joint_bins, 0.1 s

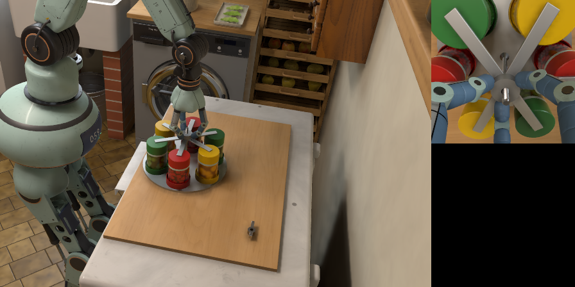R joints 11 19 119 2 37 -70, 408 -77 134, 0 0 -100, 53 85 0, 27, tips 0 -19 146, 21 11 147, -19 10 147. Torso joints 314. Base. Camera 632 -1138 885, -11 80 -59, 98 18 8

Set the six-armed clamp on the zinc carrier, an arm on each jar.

128 128 128 128 128 128 64 128 125 128 130 130 128 126 129 128 128 128 128 128
